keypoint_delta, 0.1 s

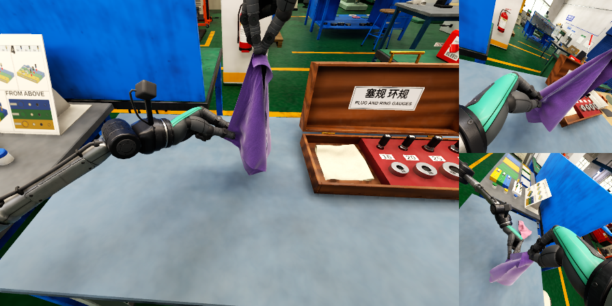R 49 100 353, -12 99 5, -91 -13 40, 0, tips 16 42 125, 24 47 125, 8 51 126, -10 43 56, -22 42 51. L -3 289 367, 92 39 -6, -6 0 -100, 0, tips 14 -41 126, 24 -49 125, 5 -50 127, -10 -40 58, -21 -40 53. Base. Head 4 36. Camera 443, -1 70 72, 100 1 0

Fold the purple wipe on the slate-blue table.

R502499499503501498495500501t501519492i497493497m498490495r500500500l501499500 L498497498497504502497504502t503477491i497510496m500511494r500499499l500499499 B500500500
